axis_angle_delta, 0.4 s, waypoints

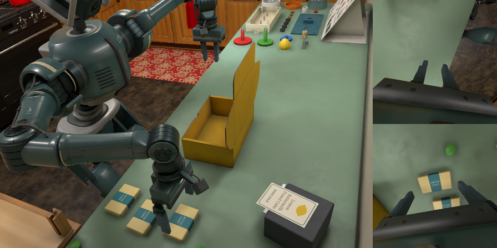R 526 -356 62, 0 0 -100, -2 -100 0, 110. L 365 267 137, 1 0 -100, -100 -1 -1, 35. Base. Camera 817 -742 675, -41 68 -61, 90 43 -12

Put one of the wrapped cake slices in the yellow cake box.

right position: 0.0 0.0 -4.6; rotation: 0.08 0.01 1.00 0.3
left position: 0.0 0.0 0.0
base: 0.0 0.0 0.0
